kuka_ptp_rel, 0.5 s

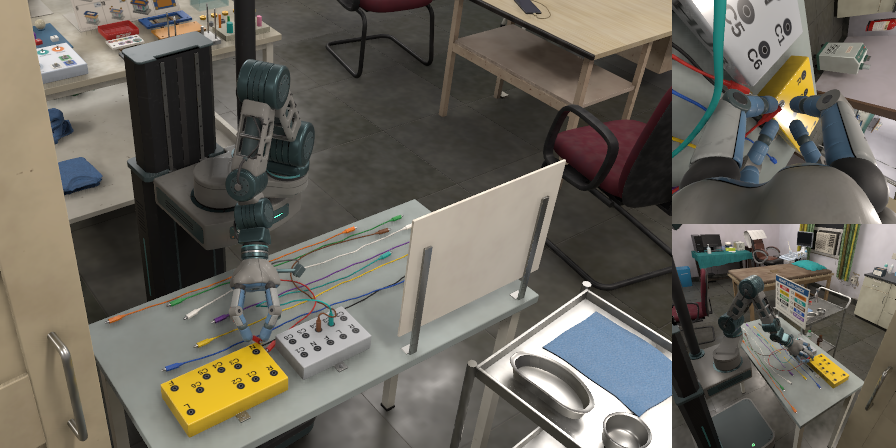R joints -52 110 26 136 -20 -28 20, 493 -195 68, 63 -43 -64, -2 -84 54, 29, tips 0 -24 157, 24 0 158, 0 24 157, -24 0 157. Torso joints 579. Base. Camera 1520 -892 1289, -60 53 -60, 63 77 5

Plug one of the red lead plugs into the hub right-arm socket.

PTP_REL {A1 -0.35, A2 7.00, A3 2.28, A4 -2.31, A5 -9.50, A6 5.26, A7 -12.48}
GRIP(30.4)
SET_index({index_x 1.4, index_y 0.0, index_z -0.2})
SET_ring({ring_x -1.1, ring_y 0.0, ring_z 0.0})
